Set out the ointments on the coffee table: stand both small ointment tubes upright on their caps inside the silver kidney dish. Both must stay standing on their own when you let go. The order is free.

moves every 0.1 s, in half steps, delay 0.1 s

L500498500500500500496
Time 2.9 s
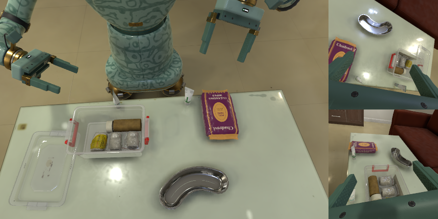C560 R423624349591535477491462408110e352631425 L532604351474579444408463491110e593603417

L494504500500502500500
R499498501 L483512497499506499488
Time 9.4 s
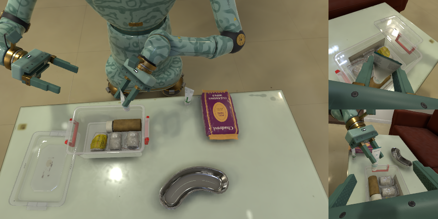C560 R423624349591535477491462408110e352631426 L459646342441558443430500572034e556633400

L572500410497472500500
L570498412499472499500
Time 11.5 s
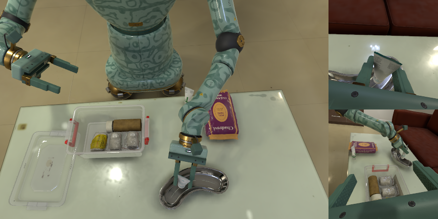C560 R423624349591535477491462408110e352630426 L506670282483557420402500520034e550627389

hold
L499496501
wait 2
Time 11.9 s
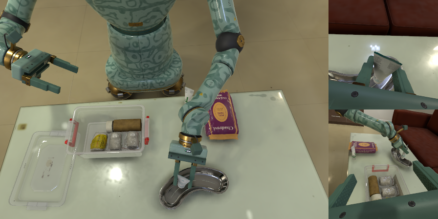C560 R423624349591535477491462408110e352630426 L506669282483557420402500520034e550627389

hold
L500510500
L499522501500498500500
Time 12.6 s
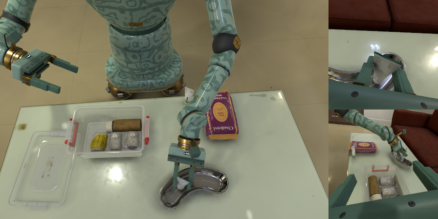C560 R423624349591535477491462408110e352630426 L506677281484558420402500519034e546628389

L501522501
L499514501
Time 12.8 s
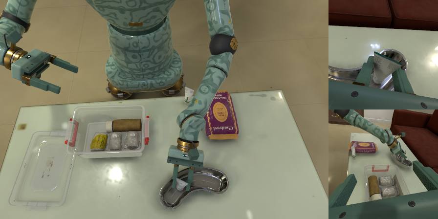C560 R423624349591535477491462408110e352630426 L506681281484557420402500519034e544629388

L499506501
hold
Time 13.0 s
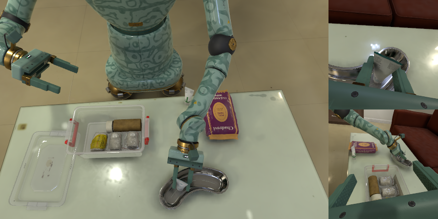C560 R423624349591535477491462408110e352630426 L506683281484557420402500520034e543629388

hold
hold
hold
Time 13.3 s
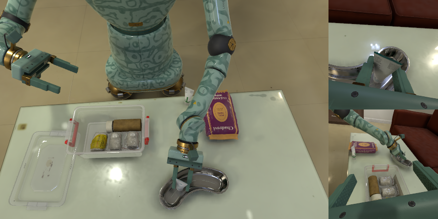C560 R423624349591535477491462408110e352630426 L505683281484558420402500519034e543629388

L500500500
L500502500
L500504500
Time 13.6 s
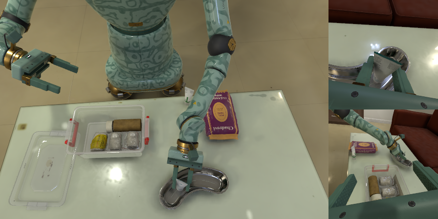C560 R423624349591535477491462408110e352630426 L505683281484557420402500519034e543629388

L500498500
hold
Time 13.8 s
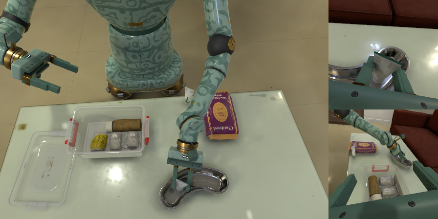C560 R423624349591535477491462408110e352630426 L505683281484557420402500519034e543629388

hold
hold
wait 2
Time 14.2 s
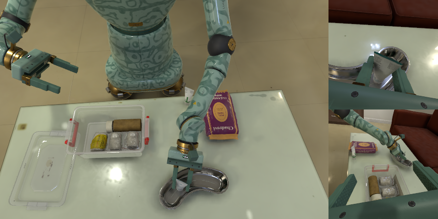C560 R423624349591535477491462408110e352630426 L505683281484558420402500519034e543629388

L501498501500500500522
hold
hold
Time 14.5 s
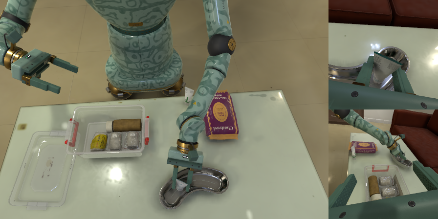C560 R423624349591535477491462408110e352630426 L506683281484558420402500519034e543629388

L499498501499500501500
hold
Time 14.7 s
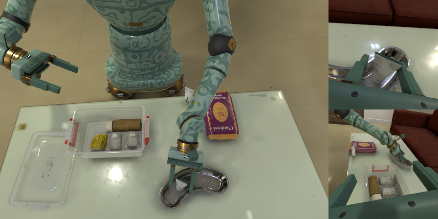C560 R423624349591535477491462408110e352630426 L506683281484558420402500520056e543629388

hold
L503492509
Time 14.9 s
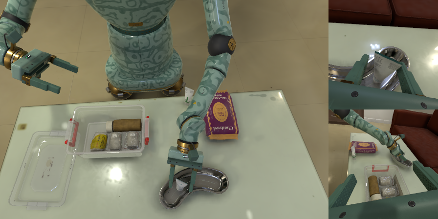C560 R423624349591535477491462408110e352630426 L505683281484557420402500519056e543629388

L504484521
L509470541
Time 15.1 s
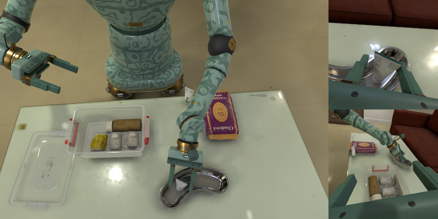C560 R423624349591535477491462408110e352630426 L506682282484557420402500520056e544630389

L512458558500500500503
L518452575
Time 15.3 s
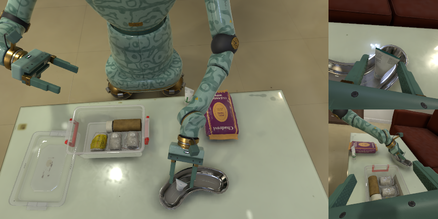C560 R423624349591535477491462408110e352630426 L506680286484557420402500519056e548631392

L523452587500500500507
L530458594
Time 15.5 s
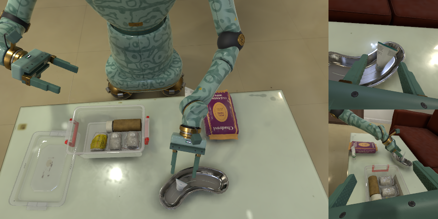C560 R423624349591534477491462408110e352630426 L508675293484557420402500519059e555632398

L536470597501502499504
L543482595e566492578
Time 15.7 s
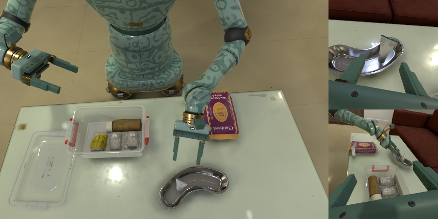C560 R423624349591534477491462408110e352630426 L511670303484557420402500519066e562633406

L547492594e563486581
L548496595500502500500e563476581
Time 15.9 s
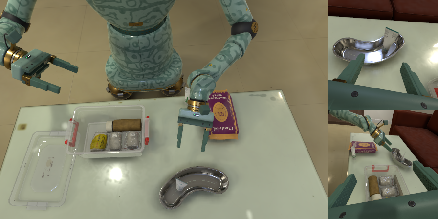C560 R423624349591534477491462408110e352631426 L516668313484558420402500520070e569632414

L548496595e563464581
L550496597501502499500e560454581
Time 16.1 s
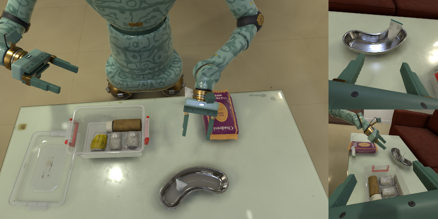C560 R423624349591534477491462408110e352631425 L521668323483558420402500520070e576630422

L551496595503502500500e557444578
L553498597503502500500
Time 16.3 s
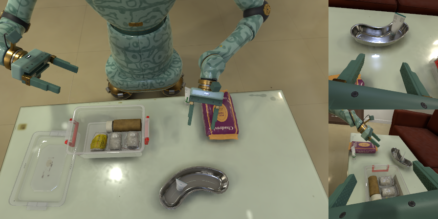C560 R423624349591534477491462408110e352630426 L526667333483558421402500521070e582625431

L551498595501502499500
L550498597
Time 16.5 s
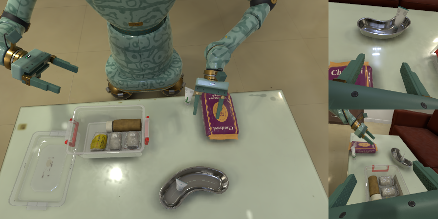C560 R423624349591534477491462408110e352630426 L531667343482559421402500522070e588618439

L550498597501502499500
L544498597
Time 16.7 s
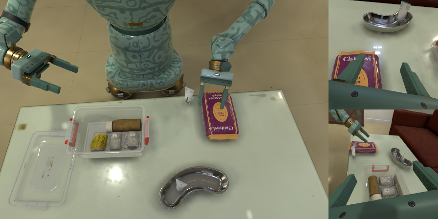C560 R423624349591534477491462408110e352630426 L537667353482560422402500522070e593610446

L536498597501502499500
L510504599500504500500
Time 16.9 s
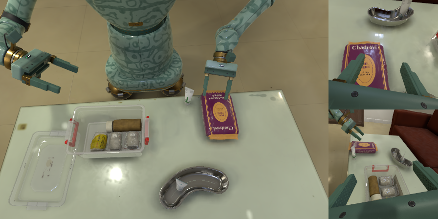C560 R423624349591534477491462408110e352630426 L542667366482560422403500523070e598596453

L483508597
L452514583501500499500
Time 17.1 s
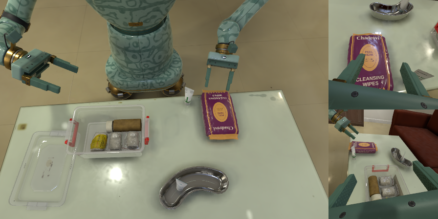C560 R423624349591534477491462408110e352630426 L543667373481560423403500524070e599592455

L426516561501500499500
L419516537
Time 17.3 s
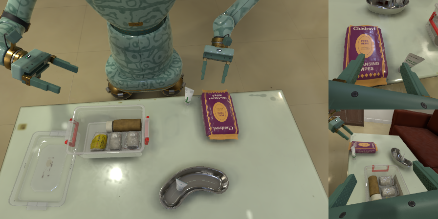C560 R423624349591534477491462408110e352630426 L539668382481561423403501524070e597593460

L426512522501502501500
L448508512
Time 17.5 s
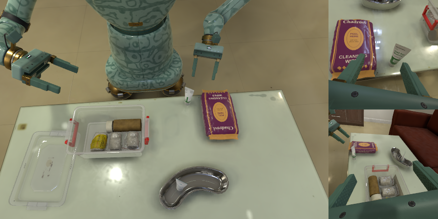C560 R423624349591535477491462408110e352630426 L530670386481561423403501524070e592602466

L466504505
L483502503
